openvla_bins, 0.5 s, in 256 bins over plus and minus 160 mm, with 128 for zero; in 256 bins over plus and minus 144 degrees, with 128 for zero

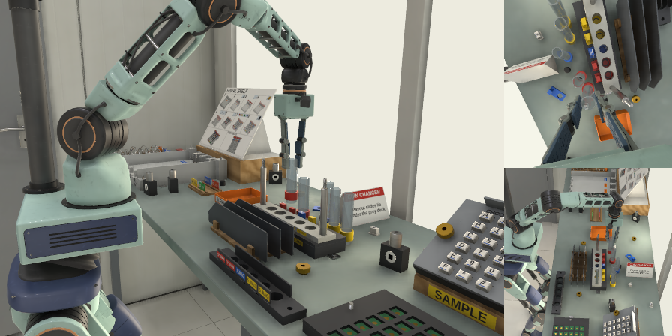R 112 -20 1107, -1 98 21, -87 10 -49, 30. Base. Camera 383, 0 -98 -21

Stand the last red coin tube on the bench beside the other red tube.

133 160 146 128 128 128 46 128 128 128
